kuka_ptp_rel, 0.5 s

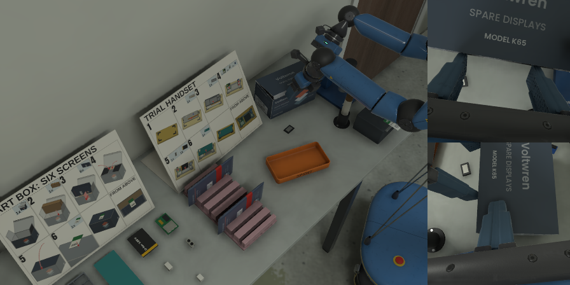R joints 3 21 82 39 -82 118, 636 -108 137, 34 60 -72, 87 -49 0, 0. L joints -20 32 70 6 -82 162, 648 -14 115, 27 -21 -94, -62 -79 0, 80. Torso joints 725. Base. Camera 483 1234 1390, 22 -57 -79, -93 -37 0

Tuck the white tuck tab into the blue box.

R: PTP_REL {A1 -0.05, A2 -0.09, A3 -0.26, A4 0.01, A5 0.31, A6 -0.20}
R: GRIP(2.1)
L: PTP_REL {A1 0.07, A2 -0.11, A3 0.20, A4 0.03, A5 -0.36, A6 -0.30}
